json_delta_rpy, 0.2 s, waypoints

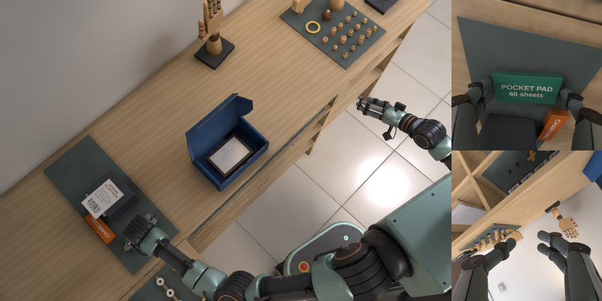R 462 -233 144, 91 13 -40, 9 88 47, 34, tips 0 -26 146, 12 25 147, -12 25 147. L 515 619 29, 23 8 -97, -34 94 0, 112, tips 0 65 147, 12 -64 147, -12 -64 147. Base. Camera 140 517 1402, 32 -19 -93, -54 -84 -1

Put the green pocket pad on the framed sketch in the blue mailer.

{"right": {"position": {"x": 0.0, "y": 0.1, "z": 0.0}, "thumb": {"thumb_x": 0.0, "thumb_y": 0.0, "thumb_z": 0.1}, "index": {"index_x": 0.0, "index_y": 0.3, "index_z": 0.1}, "middle": {"middle_x": 0.0, "middle_y": 0.8, "middle_z": -0.3}}, "left": {"position": {"x": 0.2, "y": 0.1, "z": 0.1}, "rotation": {"roll": 0.1, "pitch": 0.3, "yaw": -0.1}, "grip": 0.69, "thumb": {"thumb_x": 0.0, "thumb_y": -5.2, "thumb_z": -0.3}, "index": {"index_x": 0.0, "index_y": 4.1, "index_z": -0.3}, "middle": {"middle_x": 0.0, "middle_y": 5.1, "middle_z": 0.7}}, "base": {"forward": 0.5, "left": 0.4, "turn_left": 0.0}}
